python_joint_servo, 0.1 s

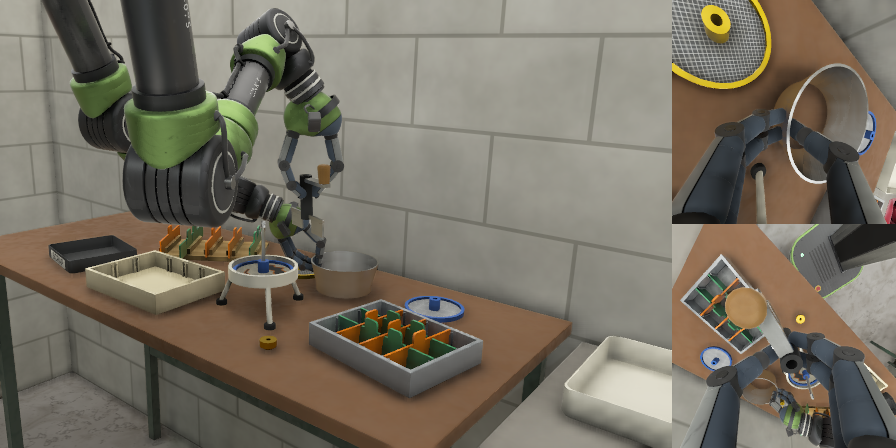R joints -41 7 117 -37 -104 -126, 432 10 300, -2 2 -100, -89 46 3, 6, tips 0 -10 144, 12 13 145, -12 13 146. L joints 22 17 49 80 -57 58, 646 298 60, 50 -18 -85, 52 -72 46, 0, tips 0 8 144, 12 -5 146, -12 -6 146. Torso joints 834. Base. Camera -127 -809 497, 58 77 -25, 80 -59 3
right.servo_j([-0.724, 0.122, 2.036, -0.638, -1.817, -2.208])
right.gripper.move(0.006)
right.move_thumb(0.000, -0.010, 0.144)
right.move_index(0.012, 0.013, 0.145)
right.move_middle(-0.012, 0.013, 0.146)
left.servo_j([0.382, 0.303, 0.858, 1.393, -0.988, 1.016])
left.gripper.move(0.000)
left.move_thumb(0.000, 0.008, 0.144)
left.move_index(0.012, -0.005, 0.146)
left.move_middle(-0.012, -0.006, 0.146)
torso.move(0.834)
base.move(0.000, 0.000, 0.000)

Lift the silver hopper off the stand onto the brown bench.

right.servo_j([-0.725, 0.121, 2.037, -0.639, -1.818, -2.208])
right.gripper.move(0.000)
right.move_thumb(0.000, 0.017, 0.128)
right.move_index(0.012, -0.013, 0.131)
right.move_middle(-0.012, -0.015, 0.131)
left.servo_j([0.384, 0.314, 0.822, 1.414, -0.988, 0.984])
left.move_thumb(0.000, -0.021, 0.124)
left.move_index(0.012, 0.019, 0.131)
left.move_middle(-0.012, 0.019, 0.131)
